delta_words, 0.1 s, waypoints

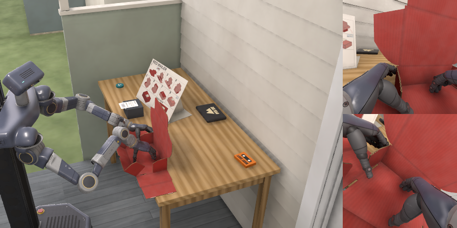R -149 1288 1628, 3 100 0, 93 -3 36, 88, tips 13 -5 124, 21 99 125, 3 96 125, -12 100 122, -28 98 105. L -127 1268 1761, 49 64 -59, -87 29 -41, 96, tips 15 15 122, 21 -97 126, 4 -106 125, -13 -107 122, -28 -104 103. Base. Camera 2085, 0 52 85, 100 0 0

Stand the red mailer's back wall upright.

R left 3 down 12 near 1 tipaway 0 open 1t502501500i500499501m500502501r500500500l500501500 L near 4 tipaway 0 close 10t500496501i501505501m500500500l500498500 B500500500
